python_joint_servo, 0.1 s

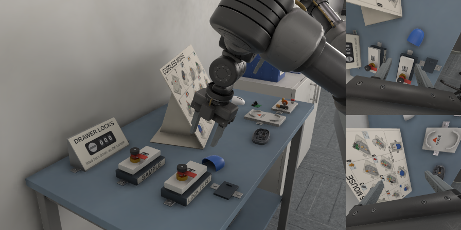R joints 137 42 -99 131 -84 18 -96, 458 -260 243, 38 0 -92, -92 -7 -38, 110. L joints 128 23 -115 124 -60 7 -97, 489 135 132, 28 -11 -95, -92 27 -30, 60. Torso joints 609. Camera 300 918 538, 31 -86 -40, -94 -33 0
right.servo_j([2.384, 0.728, -1.731, 2.280, -1.461, 0.318, -1.668])
right.gripper.move(0.110)
left.servo_j([2.230, 0.403, -2.006, 2.159, -1.042, 0.122, -1.695])
left.gripper.move(0.060)
torso.move(0.609)

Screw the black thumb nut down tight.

right.servo_j([2.385, 0.727, -1.731, 2.277, -1.461, 0.319, -1.669])
left.servo_j([2.250, 0.321, -1.960, 2.208, -1.010, 0.060, -1.554])
